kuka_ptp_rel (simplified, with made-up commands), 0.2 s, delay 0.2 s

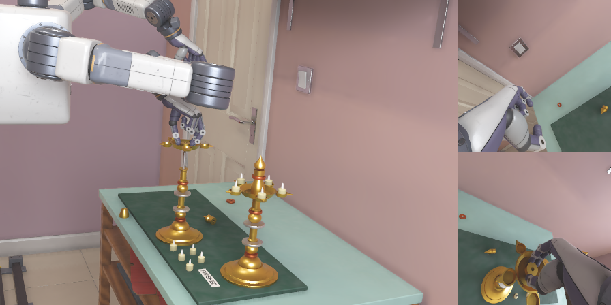R joints 83 28 -92 130 49 -110 117, 438 -76 1093, 1 -1 -100, 93 -36 1, 22, tips 15 29 124, 23 65 125, 6 66 125, -10 43 56, -22 42 51. L joints 131 50 -121 117 79 -64 69, 540 200 1233, 0 0 -100, -100 0 0, 24, tips 16 -20 107, 16 -74 107, 6 -43 74, -10 -40 66, -22 -40 59. Torso joints 825. Base. Camera -83 -1474 1440, 41 88 -24, 91 -40 8

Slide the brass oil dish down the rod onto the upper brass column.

R: PTP_REL {A1 0.42, A2 -0.41, A3 -3.69, A4 -0.67, A5 -1.36, A6 2.41, A7 1.80}
R: GRIP(6.8)
L: PTP_REL {A1 -0.10, A2 0.09, A3 -0.07, A4 0.06, A5 -0.16, A6 0.10, A7 0.04}
L: GRIP(24.5)
SET_torso({t1 1.0})
